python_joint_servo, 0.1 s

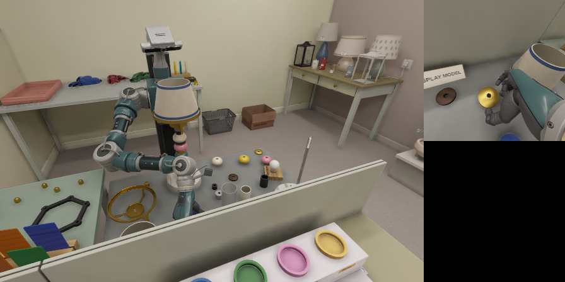R joints 67 19 -74 84 27 -80 111, 682 15 33, 26 34 -90, 76 -65 -2, 40, tips 15 9 116, 15 85 117, 6 44 74, -10 40 66, -21 39 60. Torso joints 527. Base. Camera 1129 -65 659, -82 24 -52, 29 96 -1
arm.servo_j([1.171, 0.339, -1.287, 1.458, 0.471, -1.403, 1.932])
arm.gripper.move(0.040)
arm.move_thumb(0.015, 0.009, 0.116)
arm.move_index(0.015, 0.085, 0.117)
arm.move_middle(0.006, 0.044, 0.074)
arm.move_ring(-0.010, 0.040, 0.066)
arm.move_little(-0.021, 0.039, 0.060)
torso.move(0.527)
base.move(0.000, 0.000, 0.000)

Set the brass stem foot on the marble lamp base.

arm.servo_j([1.161, 0.324, -1.289, 1.425, 0.458, -1.375, 1.935])
arm.move_middle(0.006, 0.044, 0.075)
